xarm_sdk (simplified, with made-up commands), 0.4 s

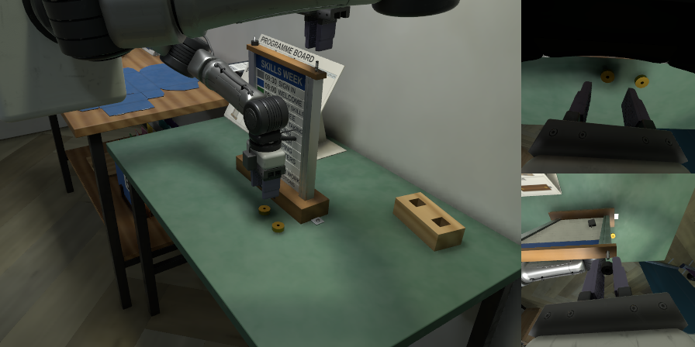R 476 -118 1119, 0 0 -100, 13 -99 0, 17. L 388 -70 796, 0 0 -100, -13 -99 0, 50. Camera -94 -813 1337, 46 73 -50, 85 -53 1
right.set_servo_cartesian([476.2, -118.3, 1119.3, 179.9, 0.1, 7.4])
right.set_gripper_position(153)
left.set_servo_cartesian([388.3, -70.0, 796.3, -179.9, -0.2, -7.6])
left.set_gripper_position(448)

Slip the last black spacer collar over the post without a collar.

right.set_servo_cartesian([471.9, -118.5, 1096.4, 179.9, 0.1, 6.9])
right.set_gripper_position(1)
left.set_servo_cartesian([388.2, -70.0, 796.3, -179.9, -0.2, -7.6])
